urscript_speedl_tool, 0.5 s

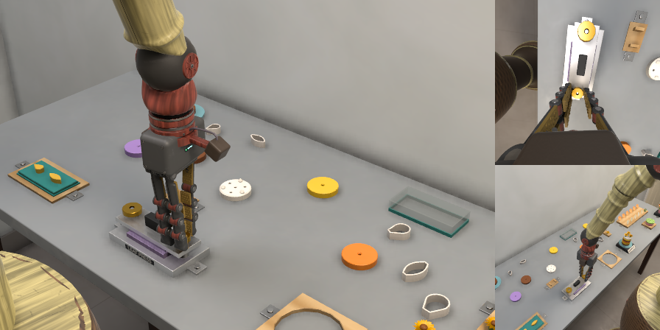R -119 675 942, 0 100 0, 54 0 84, 25. Base. Camera 737, -1 51 86, 100 3 0

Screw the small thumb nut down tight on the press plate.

speedl(in_tool([0.000, 0.001, 0.000, 0.00, 0.00, 2.05]), a=5)
rq_move(216)
set_base([0.000, 0.000, 0.000])
